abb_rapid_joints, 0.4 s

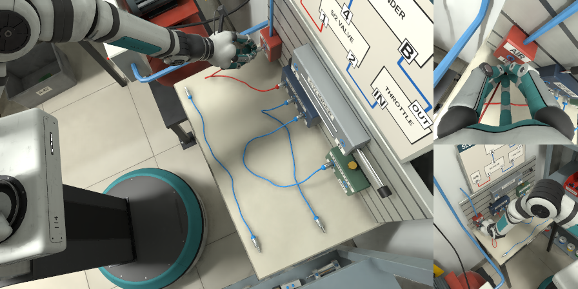R joints -35 54 99 44 -28 84, 686 338 101, 77 13 -63, -3 -97 -24, 8, tips 0 -12 147, 12 -4 147, 7 10 147, -7 9 147, -11 -4 146. Torso joints 780. Camera 594 -171 884, -8 31 -95, 96 -23 -16
MoveAbsJ [-34.9,53.9,99.0,43.8,-28.3,84.1], vmax, fine, tool0;
g_MoveTo 7.9;
Set_thumb [0.0,-12.2,147.0];
Set_index [11.6,-3.7,147.4];
Set_middle [7.2,9.9,147.2];
Set_ring [-7.0,9.0,146.7];
Set_little [-10.9,-4.1,146.4];
Set_torso [780.0];

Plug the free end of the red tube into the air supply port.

MoveAbsJ [-34.7,54.3,97.9,44.2,-27.8,83.4], vmax, fine, tool0;
g_MoveTo 0.0;
Set_thumb [0.0,-10.9,147.2];
Set_index [10.6,-3.3,147.0];
Set_middle [6.5,9.2,146.8];
Set_ring [-3.6,-2.5,140.7];
Set_little [-7.4,5.1,142.6];
